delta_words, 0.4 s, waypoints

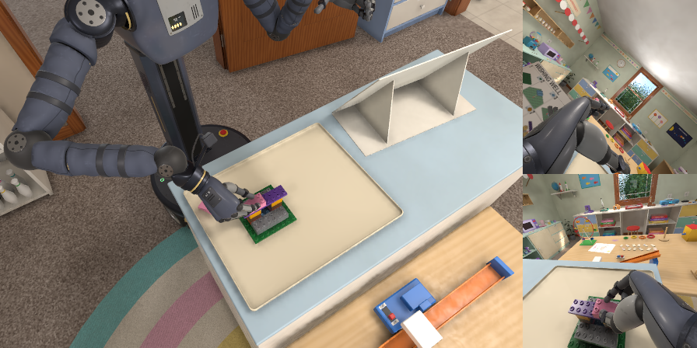R -44 762 418, 60 74 31, 45 2 -89, 7, tips 17 30 124, 19 58 126, 6 45 62, -10 43 56, -22 41 51. L 179 495 793, -23 1 -97, -96 19 23, 96, tips 15 12 123, 21 -106 124, 4 -106 125, -13 -107 122, -28 -104 102. Camera 1662, -2 84 55, 100 3 0

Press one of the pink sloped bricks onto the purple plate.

R down 5 away 2 tipaway 1 tipleft 1 close 7t499508497i500492496m500500503r500499501l500500500 L right 3 down 1 near 3 tipaway 0
